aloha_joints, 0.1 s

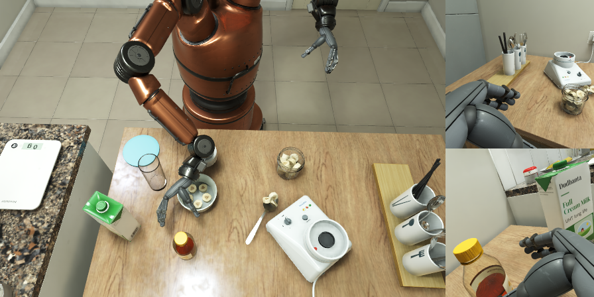R joints 67 70 47 83 16 -71 19, 527 -626 113, 81 -44 -38, -48 -88 -2, 81, tips 13 -10 103, 18 89 104, 3 90 105, -11 90 102. L joints -2 32 -6 132 129 37 -119, 456 38 218, 2 -75 -66, -100 0 -4, 81, tips 13 10 103, 18 -89 104, 3 -89 105, -11 -90 102. Torso joints 126. Camera 796 -704 921, -38 34 -86, 68 73 -1
[-0.030, 0.554, -0.111, 2.303, 2.259, 0.650, -2.082, 1.00, 0.013, 0.010, 0.103, 0.018, -0.089, 0.104, 0.003, -0.089, 0.105, -0.011, -0.090, 0.102, 1.178, 1.216, 0.818, 1.456, 0.287, -1.241, 0.324, 1.00, 0.013, -0.010, 0.103, 0.018, 0.089, 0.104, 0.003, 0.090, 0.105, -0.011, 0.090, 0.102, 0.126]

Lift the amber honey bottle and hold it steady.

[-0.029, 0.554, -0.111, 2.303, 2.259, 0.651, -2.082, 1.00, 0.013, 0.010, 0.103, 0.018, -0.089, 0.104, 0.003, -0.089, 0.105, -0.011, -0.090, 0.102, 1.112, 1.293, 0.798, 1.275, 0.283, -1.162, 0.300, 1.00, 0.013, -0.010, 0.103, 0.018, 0.089, 0.104, 0.003, 0.090, 0.105, -0.011, 0.090, 0.102, 0.126]
